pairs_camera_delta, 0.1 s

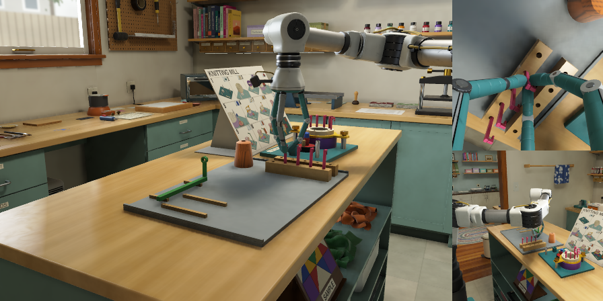R 153 -6 1058, 1 97 23, 45 -21 87, 3, tips 0 -8 199, 8 4 199, -6 4 199. Camera 311, -1 -97 -23

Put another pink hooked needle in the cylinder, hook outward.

position x=+0 y=-9 z=-3 grip=-3 thumb thumb_x=+0 thumb_y=+7 thumb_z=-3 index index_x=-9 index_y=-5 index_z=-4 middle middle_x=+9 middle_y=-6 middle_z=-4
